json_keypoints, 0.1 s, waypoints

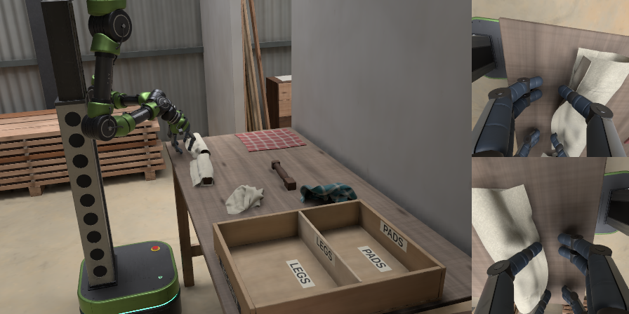R 335 -57 25, 11 5 -99, -99 1 -11, 24, tips 0 -22 145, 12 20 147, -12 20 147. L 334 75 24, 11 -5 -99, 99 1 11, 24, tips 0 21 145, 12 -20 146, -12 -20 147. Base. Camera 104 -1969 685, 23 91 -35, 97 -26 -4
{"right": {"points": [321.6, -63.3, 143.6, 357.2, -57.2, 27.0, 313.2, -56.8, 22.0], "thumb": [0.0, -21.6, 145.2], "index": [11.5, 19.9, 146.6], "middle": [-11.5, 19.6, 147.0]}, "left": {"points": [321.1, 81.0, 143.3, 356.2, 74.9, 26.6, 312.6, 74.5, 21.8], "thumb": [0.0, 21.0, 145.3], "index": [11.5, -20.1, 146.5], "middle": [-11.5, -19.9, 146.7]}, "base": [0.0, 0.0, 0.000]}

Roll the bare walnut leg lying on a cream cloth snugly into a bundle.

{"right": {"points": [316.7, -63.3, 152.3, 348.6, -57.2, 34.7, 304.5, -56.9, 31.1], "thumb": [0.0, -21.7, 145.6], "index": [11.5, 20.7, 147.0], "middle": [-11.5, 19.8, 147.0]}, "left": {"points": [315.3, 80.9, 151.8, 348.0, 75.0, 34.5, 304.5, 74.6, 30.5], "thumb": [0.0, 21.1, 145.2], "index": [11.5, -19.7, 146.4], "middle": [-11.5, -20.0, 146.7]}, "base": [0.2, -0.7, 0.000]}
